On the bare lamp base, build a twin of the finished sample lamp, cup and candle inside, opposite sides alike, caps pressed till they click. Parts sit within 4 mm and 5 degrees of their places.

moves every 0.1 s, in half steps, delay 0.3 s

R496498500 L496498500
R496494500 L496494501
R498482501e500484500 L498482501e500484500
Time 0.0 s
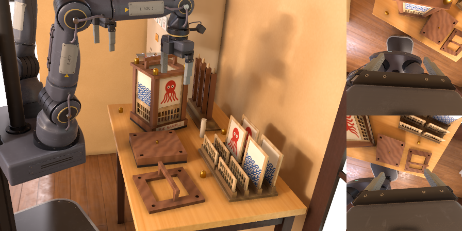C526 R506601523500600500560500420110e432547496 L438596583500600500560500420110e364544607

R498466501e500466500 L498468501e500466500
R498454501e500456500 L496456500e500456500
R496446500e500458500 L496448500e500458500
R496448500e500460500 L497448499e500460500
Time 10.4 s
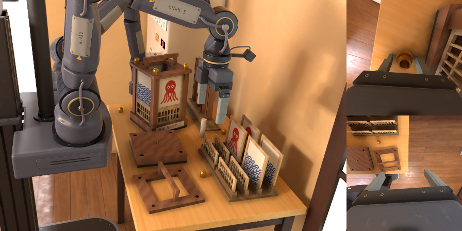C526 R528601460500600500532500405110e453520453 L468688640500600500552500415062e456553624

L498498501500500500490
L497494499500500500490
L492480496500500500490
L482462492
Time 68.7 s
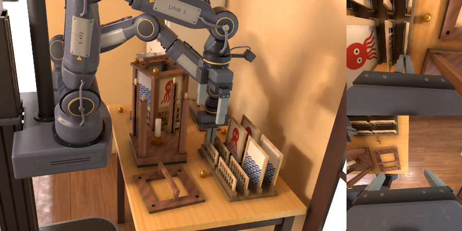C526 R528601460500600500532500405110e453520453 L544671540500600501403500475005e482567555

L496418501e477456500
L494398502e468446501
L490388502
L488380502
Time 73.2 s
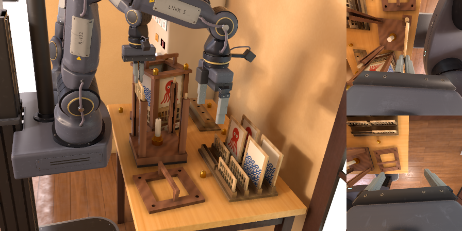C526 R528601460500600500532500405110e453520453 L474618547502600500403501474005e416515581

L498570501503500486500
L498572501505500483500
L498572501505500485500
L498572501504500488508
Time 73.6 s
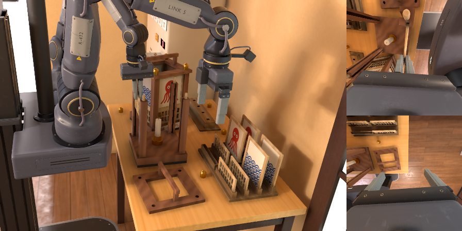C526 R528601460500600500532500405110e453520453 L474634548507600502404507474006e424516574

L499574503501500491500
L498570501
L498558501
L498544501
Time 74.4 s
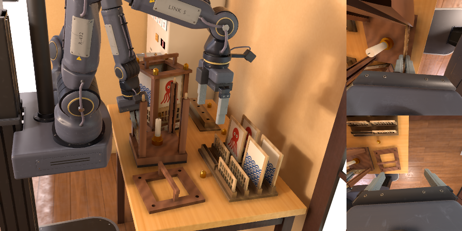C526 R528601460500600500532500405110e453520453 L474663548517598504405518475007e445530547

L497502503
hold
hold
R504494516499492498460 L497502503500500500514
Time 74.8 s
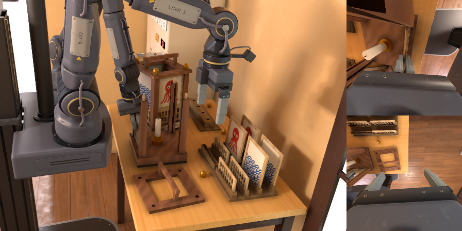C526 R528601460500600500532500405110e453520453 L475665547517598504405518475006e447531546

R513496534499482498460 L497498503
R527516562500466500460 L497484503
R541540587500454500500 L499464503
R546552596500448500460 L499440503
R545552598500446500460 L498422501e430452552
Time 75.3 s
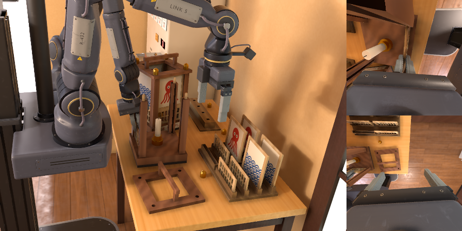C526 R530600463500600500538500407110e455520454 L474665547517598504405518475015e447531546

R546554602499444498460 L497400499
R548554600501446497462 L496388501
R547554598502448499500 L497386510500496500500
R547554598500446500500 L496388518501490502500
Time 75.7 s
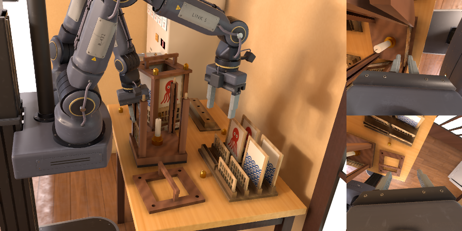C526 R540611483499600500569500428070e471523462 L475652548518598504405518475020e436522555

R548554600501444497500 L495394538501482502500
R548554602501446497500 L493404560501472504500
R548554602501446497500 L490420583500460504500
R547554598501446497500 L489436598498452505500
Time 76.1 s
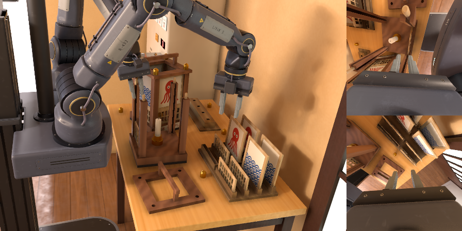C526 R551623504499600499593501462032e488531473 L474628549517598504406518472020e416515574

R543550588501450497500 L488448605498448505500
R535542572500460500500 L488458607498446505500
R524536547499474498500 L488464611498444505500
R510530522501486497500 L487468616498442505500
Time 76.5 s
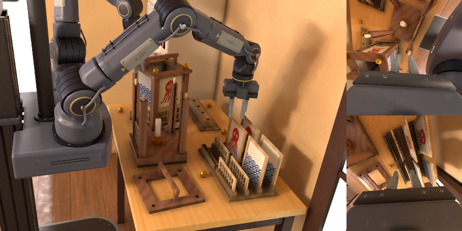C526 R562636526500600500600500503032e502545487 L473610566513599506417514447020e402517593

R502516506 L487476614497444503500
L487482614497442503500
L489488613497442503500
L489494615494442502500
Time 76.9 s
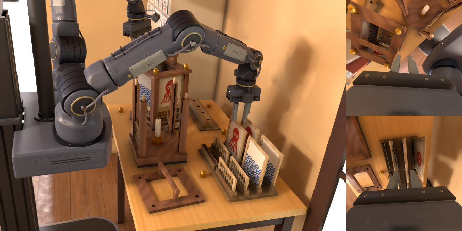C526 R568644538500600499597500525032e509556495 L471602590506600507444509417020e394520603

R499498498 L489500613494442502500
L489504613496442501500
L492506599497450499500e560482465
L493506584497458499500e568486466
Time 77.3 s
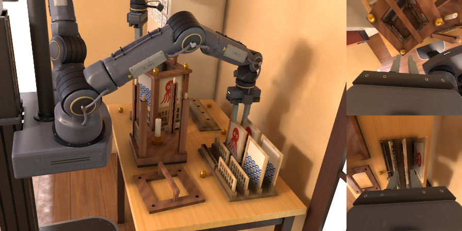C526 R568645538500600500597500525032e509557495 L469599618501600503490503401020e394520603

L494502560500470500500
L496504540500480500500
L497500516499490498500
L497498503
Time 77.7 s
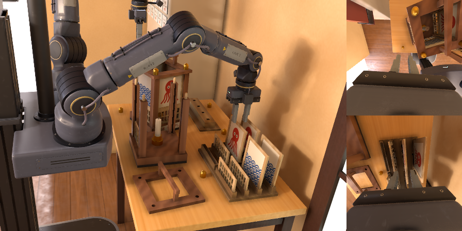C526 R568645538500600500597500525032e509557495 L467601639500600500526500403020e407517596

L497498499502500499500
hold
hold
hold
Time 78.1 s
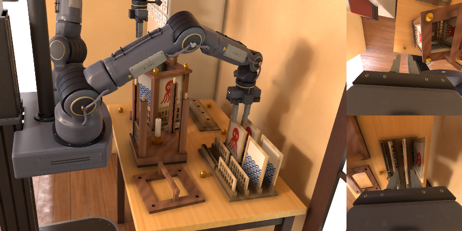C526 R568645538500600500597500525032e509557495 L467601643501600500532499405020e409517596

hold
L499498496
hold
L499498496
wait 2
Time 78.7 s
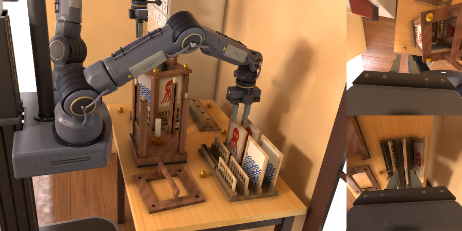C526 R568645538500600500597500525032e509557495 L467601643501600500532500405020e409517596

R499514498
R499530498
R499536498
R499534498
R499528498
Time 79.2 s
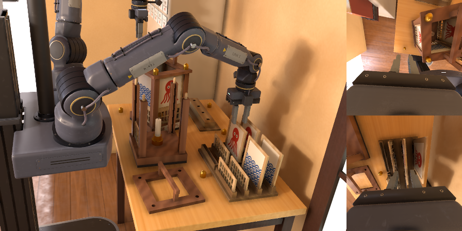C526 R568649538500600500597500525032e510558495 L467601643501600500532500405020e409517596

R499518498
R497508499
R497502499
hold
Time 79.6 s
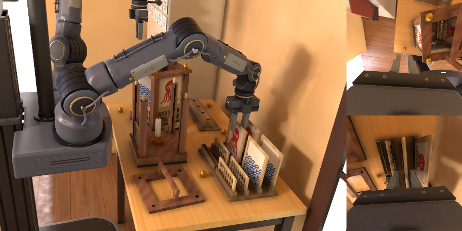C526 R568655538500600500597500525032e511561496 L467601643501600500532500405020e409517596

hold
R497498499500500500468
hold
hold
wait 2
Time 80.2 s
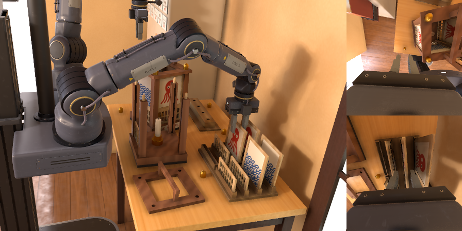C526 R568655538500600500597500525031e511562496 L467601643501600500532500405020e409517596

hold
R500488500
R500470500
R497448499
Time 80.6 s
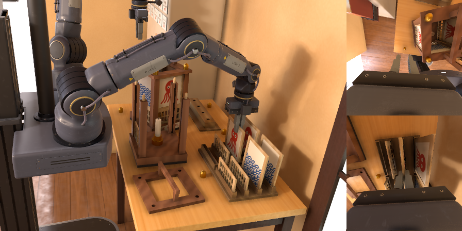C526 R568655538500600500597500525005e511562496 L467601643501600500532500405020e409517596

R497430497
R491410499
R485396499
R474390499
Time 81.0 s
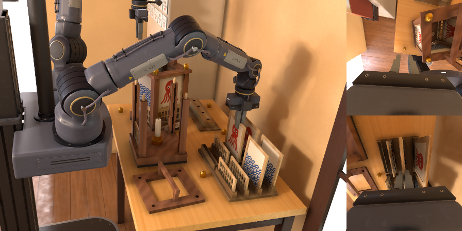C526 R568649538500600500597500525005e510559495 L467601643500600500532500405020e409517596

R463388497
R452396498
R444398499
R434404499
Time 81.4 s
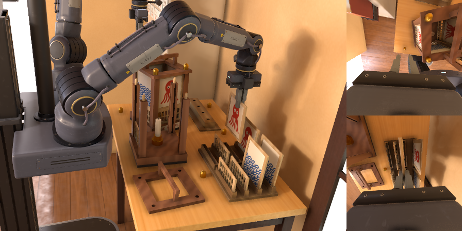C526 R565628538501600500597499525005e504548493 L467601643500600500532500405020e409517596

R425408498
R420418498
R415420500
R410426499
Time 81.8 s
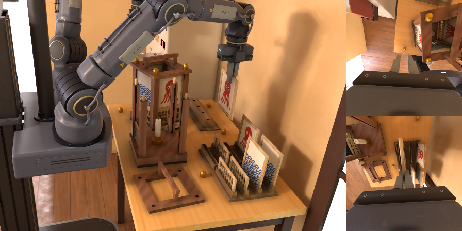C526 R553605538501600500597499525005e493536488 L467601643500600500532500405020e409517596

R406436499
R397448500501498502500
R391462500
R389476499
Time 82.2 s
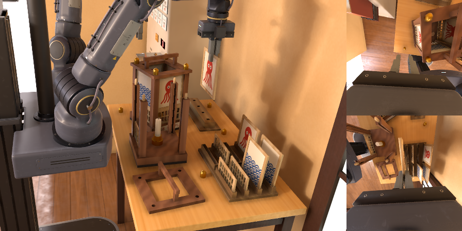C526 R532586538501600500597499525005e477524480 L467601643500600500532500405020e409517596

R382486499
R384500498
R384512498
R395516498
